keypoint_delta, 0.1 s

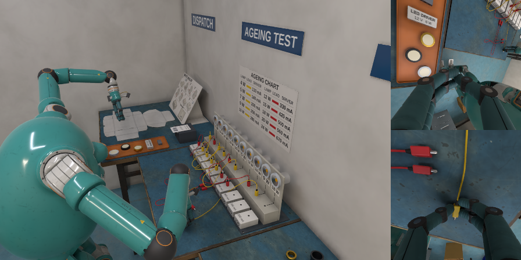R -81 808 791, -2 100 -3, 67 0 -74, 6, tips 0 -11 143, 12 12 145, -12 12 145. L -426 594 1351, 24 86 -45, 41 -51 -75, 0, tips 0 5 144, 12 -3 146, -12 -3 146. Base. Camera 824, -2 45 89, 100 3 0

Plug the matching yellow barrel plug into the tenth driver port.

R500495500503501495494501505t500506498i500494499m500494498 L500500500502498497499502503t500499500i500500499m500500499 B500500500
